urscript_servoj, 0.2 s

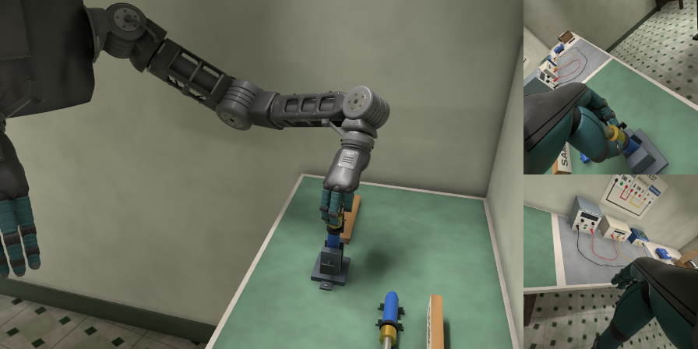R joints 83 33 -75 99 -128 86 -117, 604 -84 286, 0 0 -100, 100 0 0, 96, tips 15 -12 123, 21 106 124, 4 106 125, -13 107 122. L joints 37 43 -5 66 73 -91 -67, 579 471 136, 0 1 -100, -52 85 1, 19, tips 16 -29 124, 24 -63 125, 6 -64 124, -10 -43 56. Torso joints 366. Base. Camera 1217 -104 633, -76 48 -43, 53 85 0
servoj([1.4461, 0.5699, -1.3032, 1.7287, -2.2255, 1.4927, -2.0455]) # right
rq_move(0) # right
set_thumb([0.015, -0.012, 0.123]) # right
set_index([0.021, 0.106, 0.124]) # right
set_middle([0.004, 0.106, 0.125]) # right
set_ring([-0.013, 0.107, 0.122]) # right
servoj([0.6393, 0.7591, -0.0943, 1.1486, 1.2805, -1.5953, -1.1632]) # left
rq_move(204) # left
set_thumb([0.016, -0.029, 0.124]) # left
set_index([0.024, -0.063, 0.125]) # left
set_middle([0.006, -0.064, 0.124]) # left
set_ring([-0.010, -0.043, 0.056]) # left
set_torso([0.366])
set_base([0.000, 0.000, 0.0000])

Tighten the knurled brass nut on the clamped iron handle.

servoj([1.4463, 0.5711, -1.3024, 1.7283, -2.2240, 1.4925, -2.0472]) # right
servoj([0.8940, 0.7036, -0.2633, 0.8244, 1.2977, -1.8173, -1.6542]) # left
rq_move(244) # left
set_thumb([0.014, -0.037, 0.122]) # left
set_index([0.024, -0.061, 0.124]) # left
set_middle([0.006, -0.062, 0.123]) # left
set_base([0.000, 0.000, -0.0002])
